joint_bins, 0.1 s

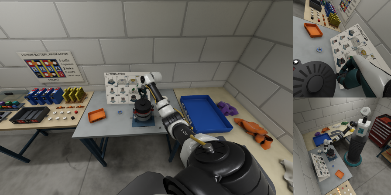R joints 38 28 73 36 -79 -22, 592 -416 183, -1 -1 -100, 97 25 -1, 1, tips 16 35 124, 16 58 125, 7 44 67, -9 40 59, -21 40 53. Torso joints 443. Base. Head -37 41. Camera 59 -56 733, 60 -45 -66, -60 -80 0

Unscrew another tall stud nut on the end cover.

141 128 107 137 119 96 0 127 126 129 127 130 129 128 128 128 128 128 128 128 128 128 128 128 128 128 128 128
